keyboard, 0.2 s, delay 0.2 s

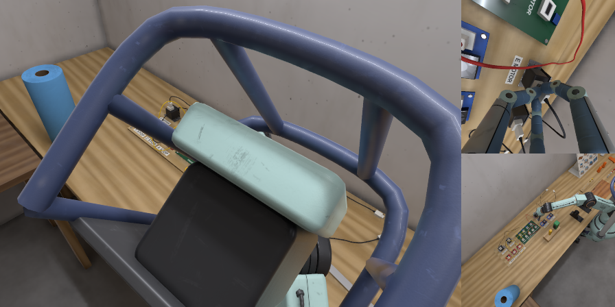R 145 740 717, 27 88 40, 65 -47 60, 5, tips 0 -2 143, 14 5 143, -15 5 144. Base. Camera 1679, 3 69 73, 100 -4 0

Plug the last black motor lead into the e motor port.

> r1 i1 l1 x5
